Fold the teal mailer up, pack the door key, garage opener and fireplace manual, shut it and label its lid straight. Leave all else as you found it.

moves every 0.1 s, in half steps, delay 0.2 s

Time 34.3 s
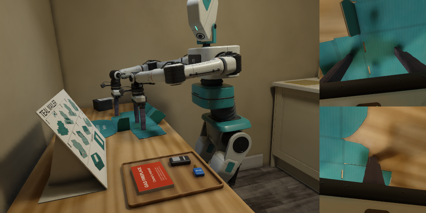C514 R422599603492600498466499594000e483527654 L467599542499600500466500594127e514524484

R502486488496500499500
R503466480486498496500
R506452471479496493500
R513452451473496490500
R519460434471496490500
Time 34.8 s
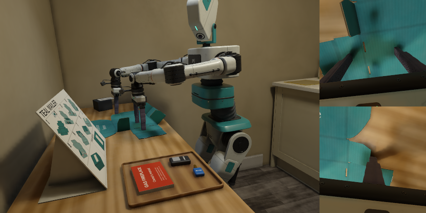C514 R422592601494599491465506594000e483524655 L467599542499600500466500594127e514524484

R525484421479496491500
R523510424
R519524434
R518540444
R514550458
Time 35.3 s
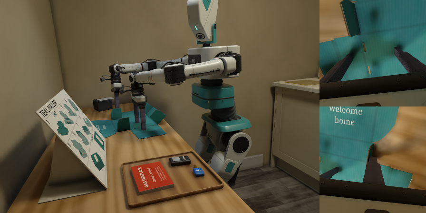C514 R429589583499597478464521591000e482525650 L467599542499600500466500594127e514524484

R508550469
R502532484
R496510497500500500500
R490484517502500500500
R482464540506502503540
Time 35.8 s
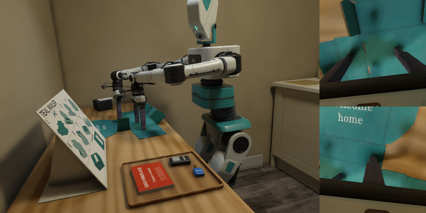C514 R431597576499598478464521591000e482529646 L467599542499600500466500594127e514524484

R472458567512510504540
R468464582518524502540
R477474565517556496540e500464512
R490486539513588492540e499476496
R499494520512602490540e496486483
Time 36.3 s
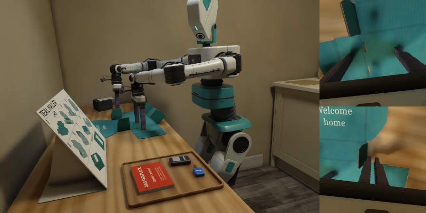C514 R426587593495599490486510599032e483522652 L467599542499600500466500594127e514524484

R503500510510606489540
R506506497505608493540
R508510485501604494538
R508512483501592496500
R506512485501576496500
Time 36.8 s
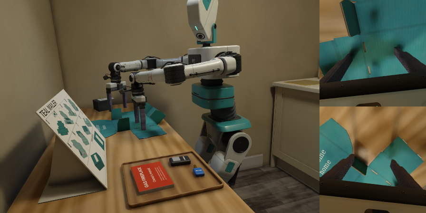C514 R428587594498600500575501566128e482520647 L467599542499600500466500594127e514524484

R501510490500544498500
hold
R496502499498502500500
R498502500
hold
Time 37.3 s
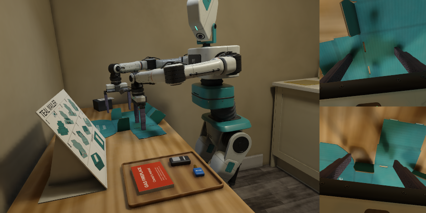C514 R429588592500600500594500534128e481520646 L467599542499600500466500594127e514524484

R499504496
R503504476
R514504458
R522500471502500498500
R525496493
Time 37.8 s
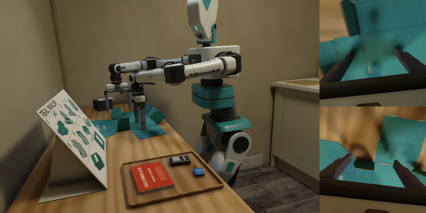C514 R431588587500600499594500534128e481521643 L467599542499600500466500594127e514524484

R525488508
R531482510
R540474516501498492500
R550472521504498484500
R561484525509500477500
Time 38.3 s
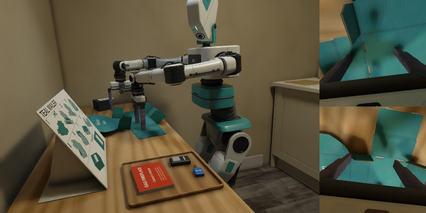C514 R440581589500600500594500535128e482518650 L467599542500600500467500594127e513524484

R565494525510500475500
R567510528507500477500
R565524527507500481500
R557536524
R542542518504500488500
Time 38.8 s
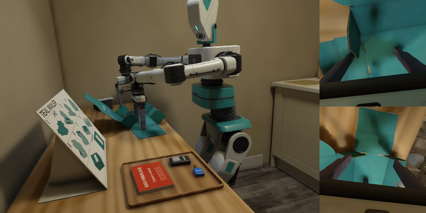C514 R454576594509600503593490534128e484516657 L467599542499600500467500594127e513524484

R505540505500500500500
R471536494496500512500
R465542491497500510500
R473554492497500504460
R488558496498500500460
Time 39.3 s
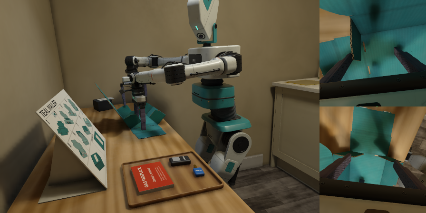C514 R454578594500600500594500534127e485517661 L467599542499600500467500594127e513524485

R498558500500498498460
R504556503501498496460
R502552502
hold
R502546502
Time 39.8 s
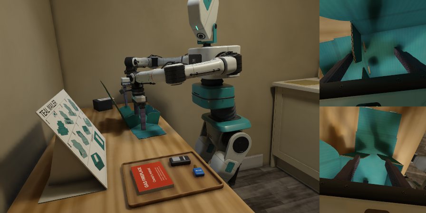C514 R452580593497600499594503535076e485518662 L467599542499600500467500594127e513524485

R502552502
R502560502503500494460
R502562502503500492460
R499550504501500492476
hold
L502530498
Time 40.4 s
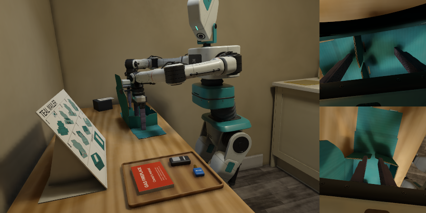C514 R453583593498600499594502535025e485520661 L467599542499600500467500594127e513524484

L502504498
R497532504 L502470498
L498424498500498500500
L499400494500498500460
L510416471500498500460
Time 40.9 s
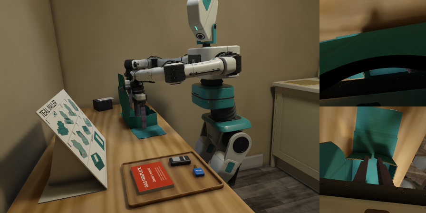C514 R453583593499600499594501535025e485520662 L467590542500600500466500594128e514520484

L524444441500498502460
R497532504502500498500 L536476416499500504500
L544500405497500504460
L546516401497500504460
L546526401497500504460
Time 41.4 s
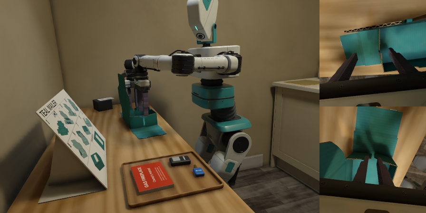C514 R453583593499600500594501535025e485520661 L477577522495600499465499594066e525514467

L541542407497500504460
L536556416498500502464
L530554433
L521544450498500500500
L510526473
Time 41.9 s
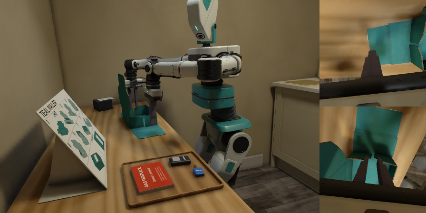C514 R453583593499600500594501535025e485520661 L488589500492600498466499594000e546520450

hold
L496504501
hold
L496504499
hold
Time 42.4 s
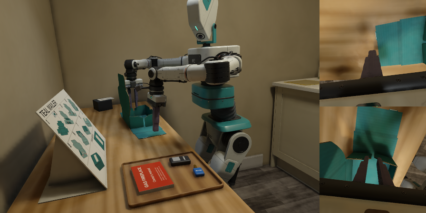C514 R453583593499600500594501535025e485520661 L489591498492600497466500594000e549521449

L496504499
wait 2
L496522501e498498500
L494540501500502500500
L494544501
L495538503
L495524507
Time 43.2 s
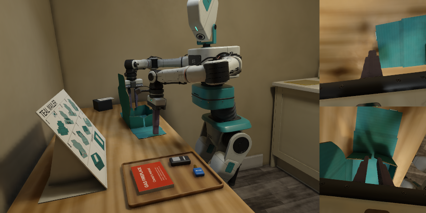C514 R453583593499600500594501535025e485520661 L489597498492600497466500594000e548522449

L492510513
L489510519
R498532502 L488510525
L489504521
L492494515504500501500
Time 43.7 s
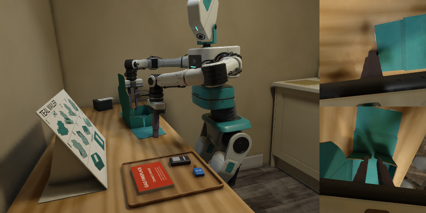C514 R453583593499600500594501535025e485520661 L488599500492600496466501594000e546523450

L492480515514502504500
L489466521521502507500
L486456526523502507500
L483450534521502507500
L486462530513502506500
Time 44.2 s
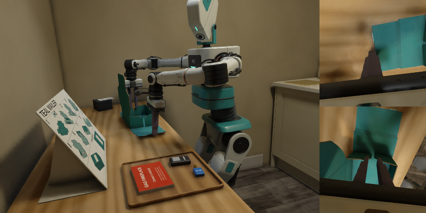C514 R452583593498600500594501535025e485520661 L488594501490599504467493594000e550522448

L492482517
L502510486496500497500
R500532502 L509534463489498494500
L509556463487498494500
L508564475490500497500
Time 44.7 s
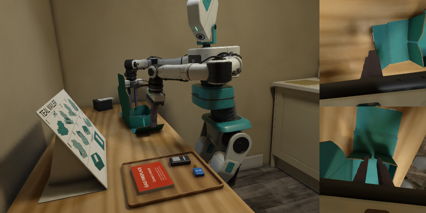C514 R453583593499600500594501535025e485520661 L488591501489599506467490594000e551521447

L498542498504500503500
L492512517519502507500
L488490525535504511500
L488480525544504514500e564502479
L485472532546504517500e559500482
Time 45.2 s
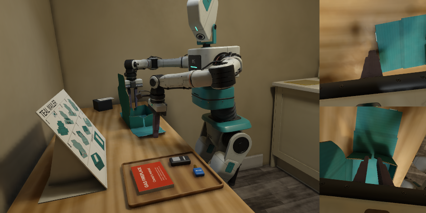C514 R453583593499600500594501535025e485520661 L488599500487598512468484594000e557525445

L479468548544504516500e540502489
L472470567544504516500
L472474569540504514540
L482482544527502510540
L492494517510502503540
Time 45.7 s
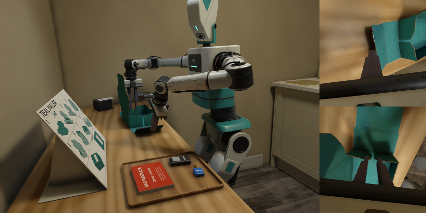C514 R452583593498600499594502535025e485519661 L484591511474582551476444579000e567527443

L495500503502502500540
L498502502500500500540
L497502504500500498532
hold
hold
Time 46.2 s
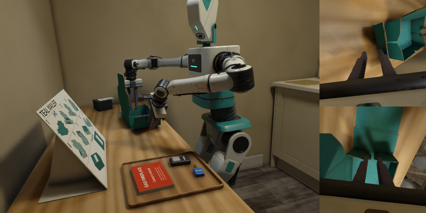C514 R453583593499600500594501535026e485519661 L483589514472577557479437575056e568527442

L497500508500500500500
L490486529506502503500
L480474554512502504500
L474478569506502501500
L474488573494502497500
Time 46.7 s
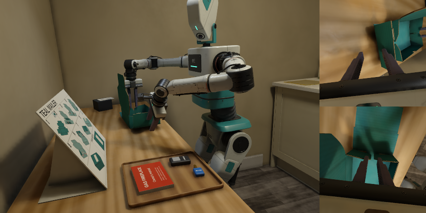C514 R453583593499600500594501535027e485519661 L481586518471575560480434573056e565528443

L474494573485500494500
L476500567477498491504e408476538
L480504560469498488500
L483508550465498487500
L487516539465498489500
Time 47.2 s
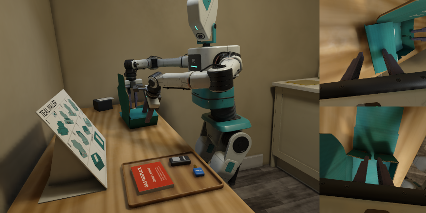C514 R452583593499600499594502535025e485520661 L474583538475584549476446581057e543524452

L490524527467496493497
L496536512465496503500
L499548504464496513490
L501542492463494521500
L504536486462492525487
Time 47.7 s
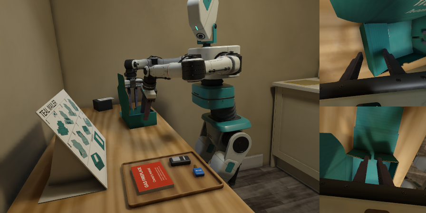C514 R453583593499600499594501535026e485520661 L473588544473594520473473592051e527518465

L504528484463490521500
L504520482465490517487
L505514480472492512500
L508516473479492505472
L506518473486494500500
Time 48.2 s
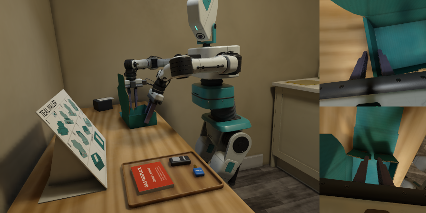C514 R452583593499600499594502535025e485519661 L474592543453587490469494595029e517516477

hold
hold
L505522477491496493500
L505534477
L505546477
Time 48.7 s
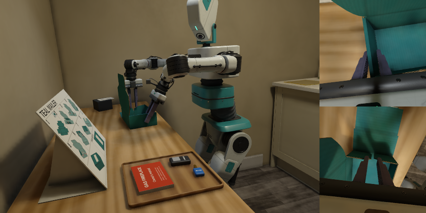C514 R452583593499600499594502535025e485520661 L474592542450586487468495595024e516516479

L506548475
L506550475
hold
hold
R512500502
R527470496503496496500
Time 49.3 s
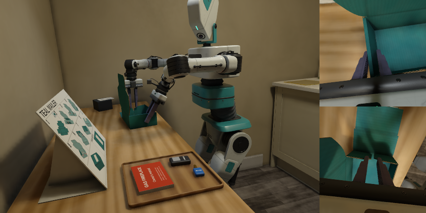C514 R452583593498600499594502535025e485520661 L474592542448585487468495594024e516517479

R538454471501470496500
R543456450500438498472
R535474434500412500500
R522490430496394499500
R514498425490388501500e490496456
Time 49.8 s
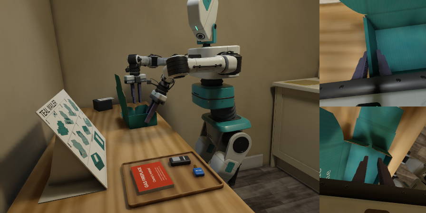C514 R462574586499600500578501563028e484516656 L474592542449585486468496595024e516517479

R511500421484388502500
R510500415480392501500
R509502404478404501500
R502506387480438499500
R493508376484474498500
